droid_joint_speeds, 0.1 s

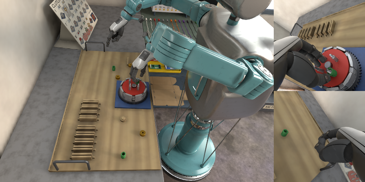R joints 95 65 -83 110 76 -58 23, 537 -270 969, 0 1 -100, 90 43 0, 0, tips 33 78 95, 29 110 122, 5 40 64. L joints 121 4 -107 110 86 -98 148, 428 26 972, -1 -3 -100, -70 -71 3, 28, tips 15 -26 125, 24 -68 126, 7 -68 126. Torso joints 262. Base. Camera 508 676 1552, -8 -69 -72, -100 4 8

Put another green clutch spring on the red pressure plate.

[0.00, 0.00, 0.00, 0.00, 0.00, 0.00, 0.00, 1.00, 0.000, 0.000, 0.000, 0.000, 0.000, 0.000, 0.000, 0.000, 0.000, 0.20, 0.51, -0.05, 0.34, 0.00, -0.01, -0.23, 0.68, 0.000, 0.000, 0.000, 0.000, 0.000, 0.000, 0.000, 0.000, 0.000, -0.002, 0.000, 0.000, 0.00]
